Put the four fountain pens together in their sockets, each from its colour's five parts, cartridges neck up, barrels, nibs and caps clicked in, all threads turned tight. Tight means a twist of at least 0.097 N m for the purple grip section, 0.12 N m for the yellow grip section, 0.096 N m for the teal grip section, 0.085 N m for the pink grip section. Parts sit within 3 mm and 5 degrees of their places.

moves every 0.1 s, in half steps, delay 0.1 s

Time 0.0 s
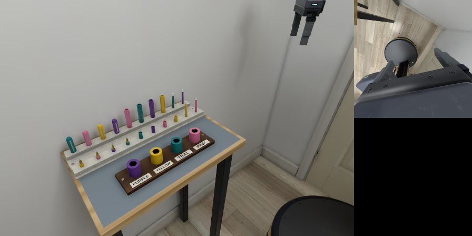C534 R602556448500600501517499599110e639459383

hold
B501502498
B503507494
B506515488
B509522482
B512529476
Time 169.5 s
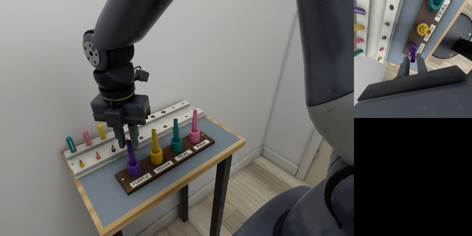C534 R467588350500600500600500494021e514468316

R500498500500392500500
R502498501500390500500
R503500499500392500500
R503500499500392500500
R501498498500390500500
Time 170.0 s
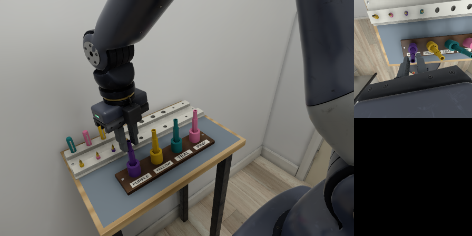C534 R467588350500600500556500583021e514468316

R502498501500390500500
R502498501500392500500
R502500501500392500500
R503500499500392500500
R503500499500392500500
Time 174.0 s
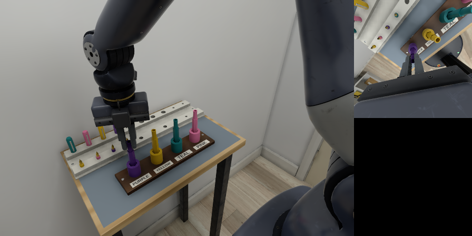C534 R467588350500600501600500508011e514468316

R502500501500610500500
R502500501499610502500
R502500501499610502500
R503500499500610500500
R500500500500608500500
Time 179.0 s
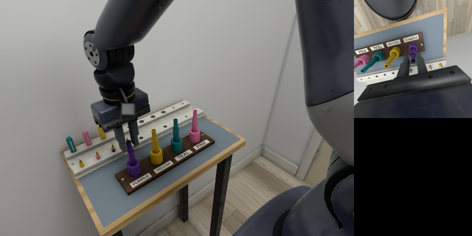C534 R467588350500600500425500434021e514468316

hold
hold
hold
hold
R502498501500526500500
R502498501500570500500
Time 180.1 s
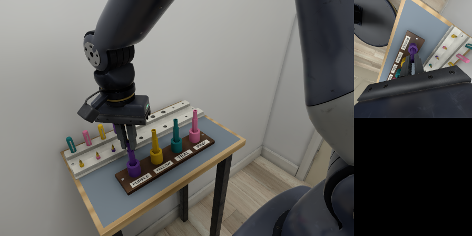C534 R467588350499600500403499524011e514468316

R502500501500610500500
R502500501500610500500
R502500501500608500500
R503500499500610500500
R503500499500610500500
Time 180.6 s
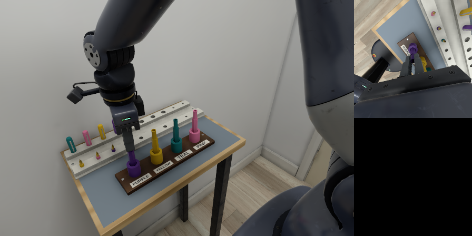C534 R467588350500600501472499596011e514468316

R502500501500610500500
R502500501498610499500
R502500501500608500500
R503500499500608500500
R503500499500610500500
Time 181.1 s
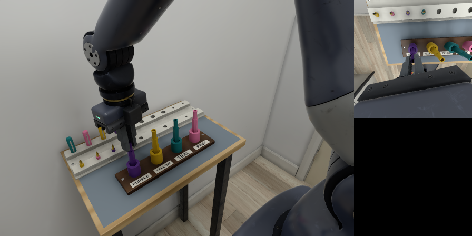C534 R467588350500600501569500572011e514468316

R503500499500610500500
R503500499500608500500
R503500499500608500500
R500500500500610500500
R500500500500610500500
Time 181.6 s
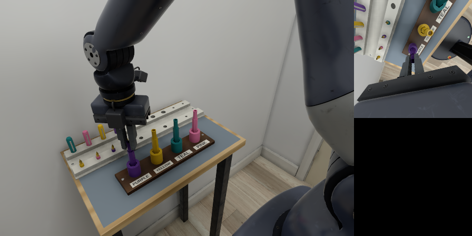C534 R467588350500600500597500477011e514468316

R502500501500608500500
R503500499502608501500
R503500499502610501500
R502500501500608500500
R502500501500608500500
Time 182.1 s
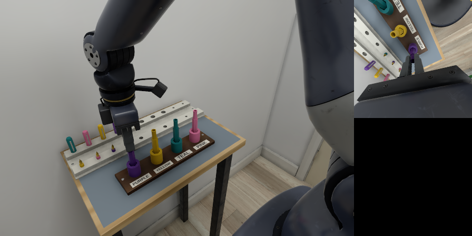C534 R467588350500600500529501404011e514468316

R502500501500608500500
R502500501500586500500
R502498501500542500500
hold
hold
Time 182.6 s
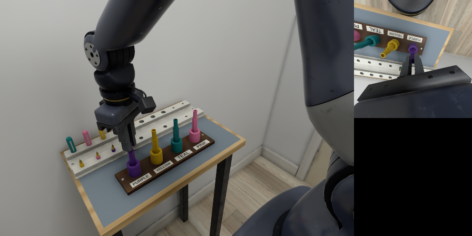C534 R467588350500600500461500408011e514468316

R503498499500498500510
hold
hold
hold
R500500500502494501500
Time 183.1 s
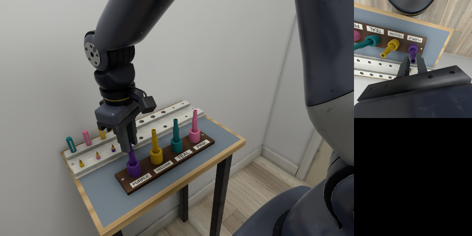C534 R467588350500600500461500408021e514468316

R500500500502458501500
R502498501500420500500
R502498501500404500500
R503498499500400500500
R503500499500400500500
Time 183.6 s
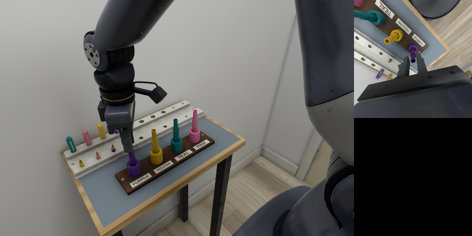C534 R467588350500600500520501402021e514468316

R503500499500398500500
R500498500500398500500
R500498500500400500500
R503500499500400500500
R503500499500406500500
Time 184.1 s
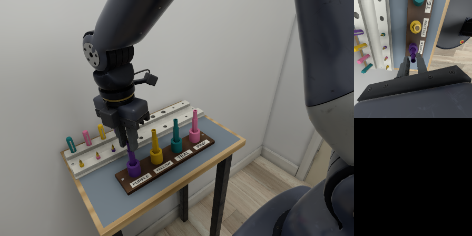C534 R467588350500600501592500460021e514468316

R502498501500442500500
hold
hold
R503498499500500500480
hold
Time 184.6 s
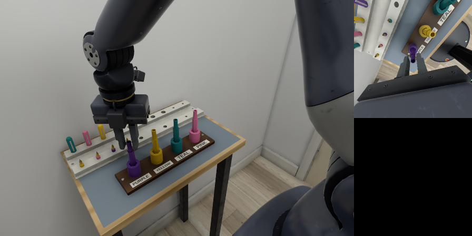C534 R467588350500600501600500495020e514468316

hold
hold
R500500500500508500500
R502500501500542500500
R503500499499578502500
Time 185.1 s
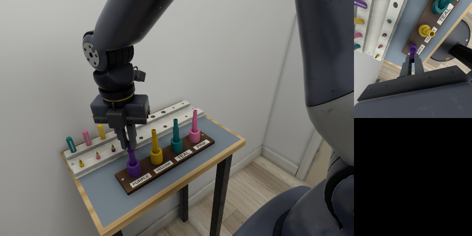C534 R467588350500600501599500489011e514468316

R503500499499596502500
R502500501500600500500
R500500500500600500500
R500500500500596500500
R503500499500582500500
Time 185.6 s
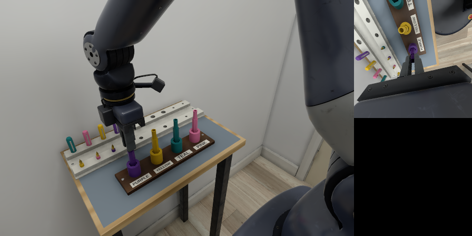C534 R467588350500600500552500415011e514468316

R503500499502566501500
R502500501502550501500
R502500501500536500500
R502500501500520500500
hold
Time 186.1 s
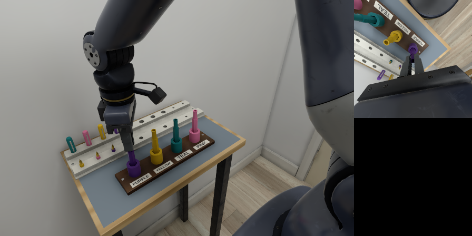C534 R467588350500600500505500400011e514468316

hold
R502500501500488500500
R502500501500478500500
R500500500500484500500
hold
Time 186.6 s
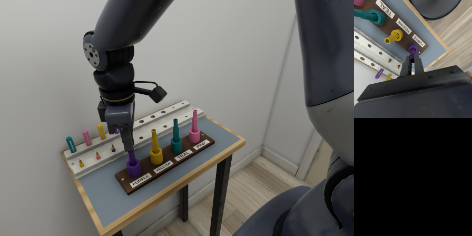C534 R467588350500600500514500401011e514468316

R503500499
hold
R503500499499500502513
hold
hold
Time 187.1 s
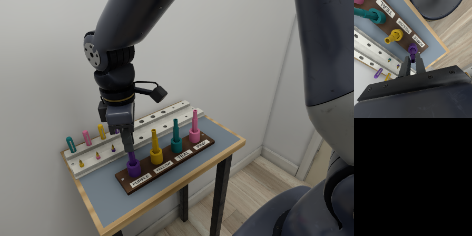C534 R467588350500600500514500401020e514468316

R500498500
hold
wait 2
R502482501502466501500
R502464501502434501500
R493450501500424500500
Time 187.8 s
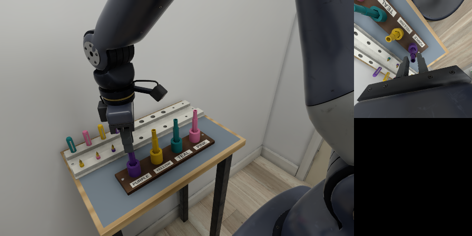C534 R467587350499600501525501403024e514467315

R476450503500422500500
R449484508500422500500
R427522510500422500500
R419546513500422500500
R422552512500420500500
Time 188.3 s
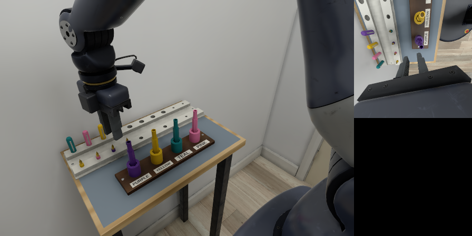C534 R456581352499600501583501445024e511469315

R427554512500422500500
R429554511502422501500
R439548509501422503500
R452540507499424502500
R468530506500424500500
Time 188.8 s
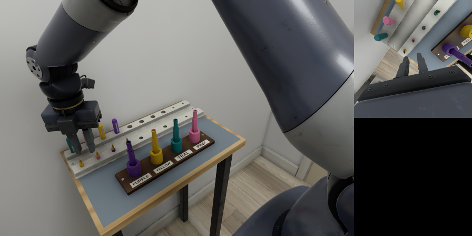C534 R436596355500600501599500517024e493484322

R480522503502428501500
R491510500501454503500
hold
R503498499500498500500
hold
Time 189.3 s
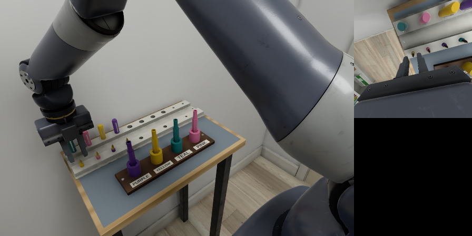C534 R430601356499600501579500562024e489490323

R502498501
R502500501
R503516499
R503530499
R503532499
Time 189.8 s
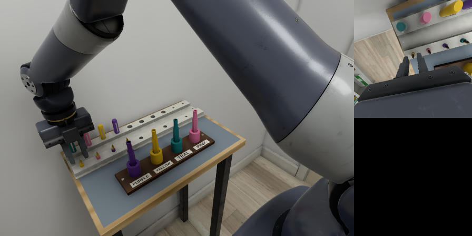C534 R430604356500600501579500562024e488491323

R503526499
R503516499
hold
R503500499
R502498501500500500477
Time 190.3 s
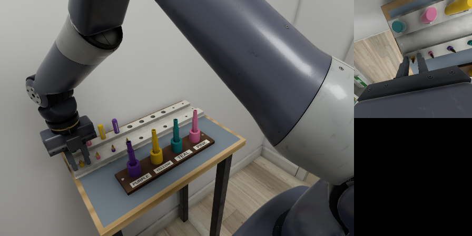C534 R430609356500600501579500562024e486494324

hold
R503498499
hold
hold
hold
hold
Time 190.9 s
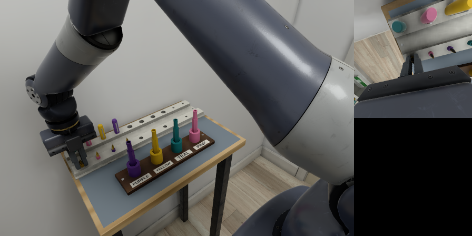C534 R430609356500600501579500562009e486494324

hold
R503480499
R507460499
R535448502
R565444509
R584444511
R591446511
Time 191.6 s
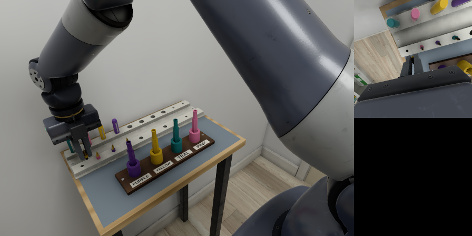C534 R437599356500600501579500562009e493486323

R594448510
R597448509
R597452509
R596456511
R587464510
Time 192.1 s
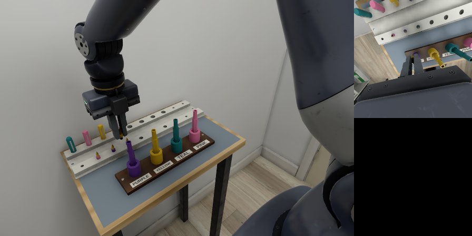C534 R463585359499600501579500562009e512470320

R576474510
R555490506500500500500
R534502504
R517504502
hold
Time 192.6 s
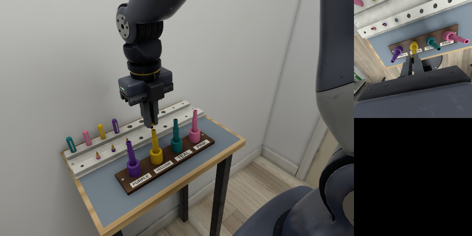C534 R480580361499600501579500562009e524464317

hold
R501504498498500499500
R503508499
R502508501499500497500
R503506499
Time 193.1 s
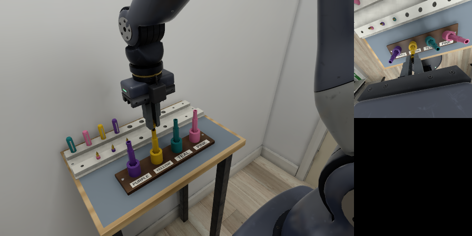C534 R481581361500600500579500562009e523464317

R501504498
hold
hold
hold
R502506501
R502514501
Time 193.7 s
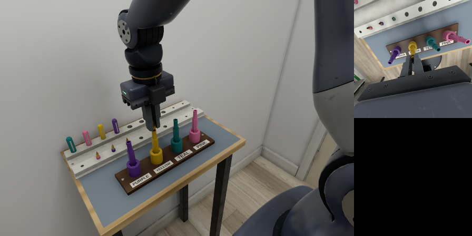C534 R481582361501600500579499562009e523465318

R503518499
R503518499
R503522499
hold
R503514499
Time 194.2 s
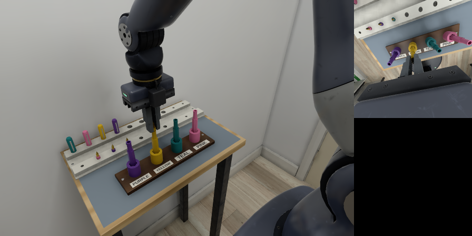C534 R481584361500600500579500562009e522465319

R503502499
R503498499
R503496499
hold
hold
R503498499500500500515
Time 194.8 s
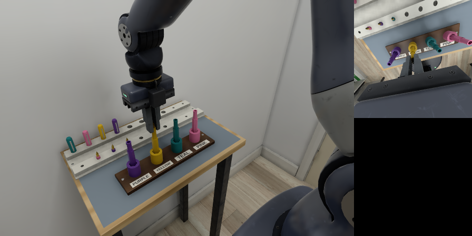C534 R481584361501600500579500562009e522465319

hold
hold
hold
hold
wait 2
R502482501501500503500
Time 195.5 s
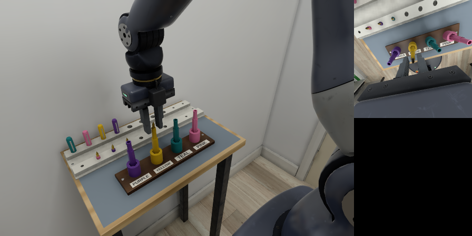C534 R481584361501600500579499562024e522465319

R500460500
R495436502
R485428503
R456468511
R430520518
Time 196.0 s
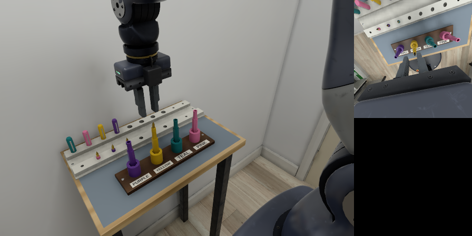C534 R478570362499600500579500562024e527462314

R422558521
R427570519
R435576518
R440576517
R448570514
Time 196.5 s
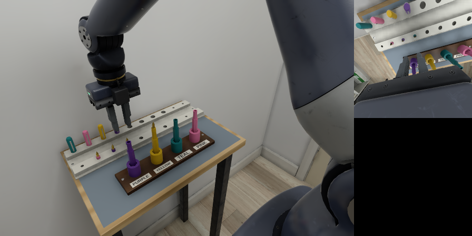C534 R458588367500600500579500562024e509474324

R459560510
R472546506
R484530505
R494514504
hold
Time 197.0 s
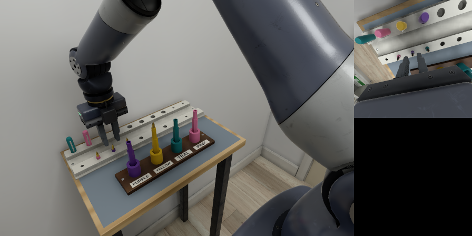C534 R449601370500600500579500562024e498485330

R501498498
hold
hold
hold
R503516499
R502534501
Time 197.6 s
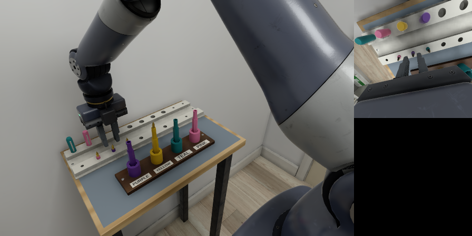C534 R448601370500600500579500562024e498486331

R502536501
R503526499
R501514498
R501506498
hold
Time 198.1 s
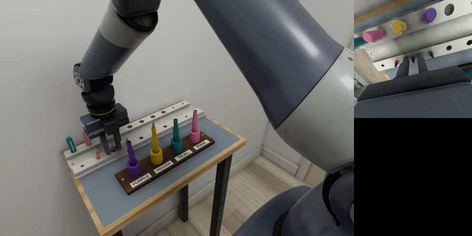C534 R448609370500600500579500562024e495490333

hold
R502498501502500501477
hold
R503498499
hold
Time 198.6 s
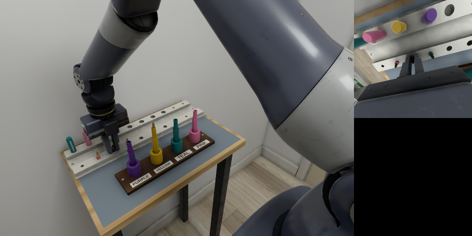C534 R448609370500600501579500562011e495490333

hold
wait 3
R503482499
R504464497
R512444490
R522430480
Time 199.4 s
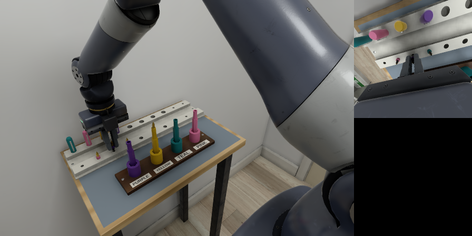C534 R449604369500600501579500562010e496488332

R532426467
R542430456
R548434450
R550440449
R549452453
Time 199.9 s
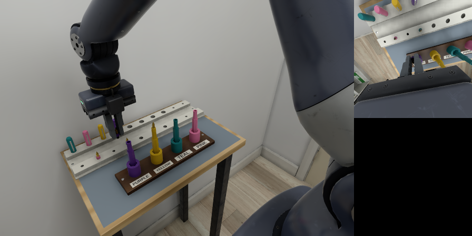C534 R459585359499600501579500562010e509473321

R541468460
R529488470
R519502480
R509506491
hold
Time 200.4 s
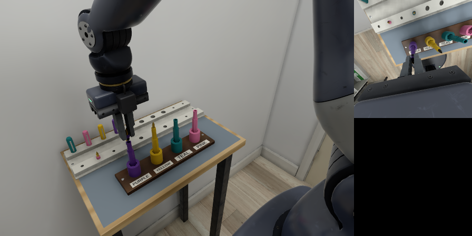C534 R467580350500600501579500562010e518465313

hold
R502498501
hold
R502502501
R500506500
R500508500
R503506499
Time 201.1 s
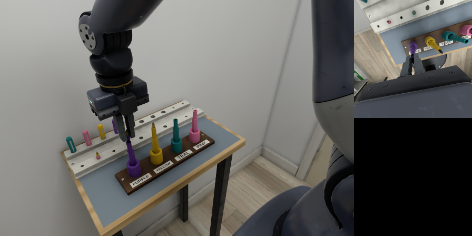C534 R467581350500600501579500562010e517465313

R503504499
hold
hold
hold
R502506501
R502514501
